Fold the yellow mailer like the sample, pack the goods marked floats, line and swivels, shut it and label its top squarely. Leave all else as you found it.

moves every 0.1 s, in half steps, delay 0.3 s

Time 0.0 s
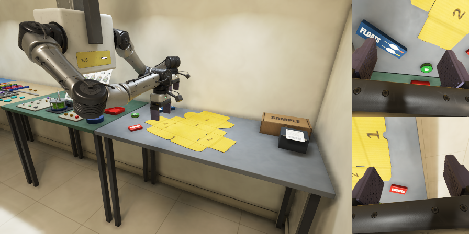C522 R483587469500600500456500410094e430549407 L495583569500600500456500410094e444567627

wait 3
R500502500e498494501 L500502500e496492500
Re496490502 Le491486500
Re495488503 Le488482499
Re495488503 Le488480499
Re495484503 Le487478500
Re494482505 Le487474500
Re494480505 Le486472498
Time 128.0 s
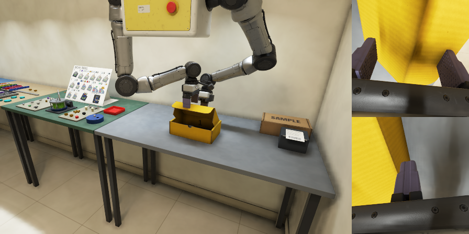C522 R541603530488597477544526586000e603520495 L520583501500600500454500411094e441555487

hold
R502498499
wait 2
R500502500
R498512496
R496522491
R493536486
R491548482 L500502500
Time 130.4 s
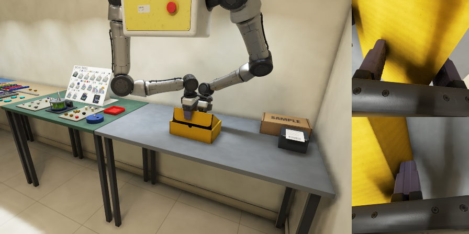C522 R538615524487597477544526586000e598527492 L521599502508599515455517412069e436555488

L490518485498500501520
L489516481489500505500
L490516478484500508522
L492514484480498510500
L495512489478498510500
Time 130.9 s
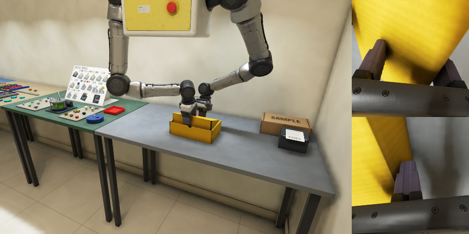C522 R538615524487597477544526586000e598527492 L520604500514596525456529415072e432554487

L496512491479500512500
L497512493482500509500
L498510496487500506500
L498508496491500504500
L498506496
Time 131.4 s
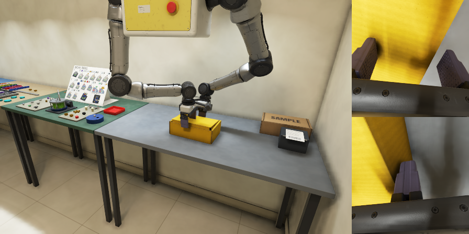C522 R538615524487597477544526586000e598527492 L518607497505599510454511412094e434555486

L499504498
hold
hold
R504492503 L499494498
R507480505 L497484499496500502460
R514456506e526474508 L500470504498494501460
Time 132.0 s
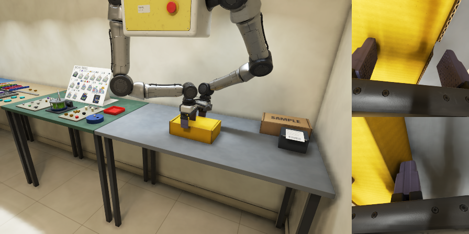C522 R538615524487597477544526586000e598527492 L518608497503600504454505411094e436555486

R522434505502500499526 L499462512500484500460
R539426490506500495500 L499466521498470501460
R556430469512500492500 L498476528498458501460
R574456446522500490500 L499482534498450501460
R587482431531500485500 L498486537498446501460
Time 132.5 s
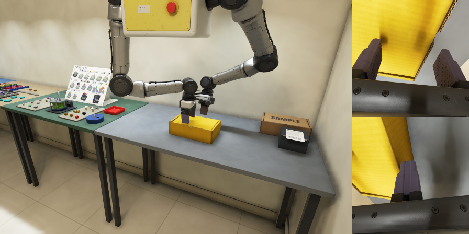C522 R542604525488597479544524586000e604522492 L518602498502600503462504408076e436555486

R594498419535500481500 L496488538500446500466
R594504415537500480500 L496486538500446500500
R597506415540500481500 L497486539497446499500
R600504416540500481500e538462373 L498486537497446499500
R599504415539500479500e529458377 L496488538500448500500
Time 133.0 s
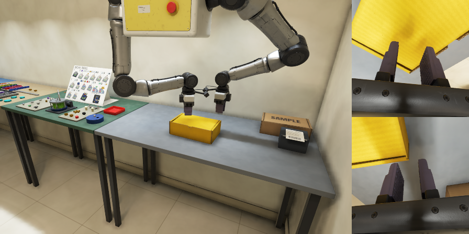C522 R564596508502600504546496589026e623512472 L517597508500600502509502400031e439554480

R597504415539500479500e518458380 L497488535500452500500
R596502418540498481500e509456389 L497490526500462500500
R600500416541498480500e502456403 L498494519500476500500
R599500415541500478500e498462423 L500498509501488502500
R595500416539500479500
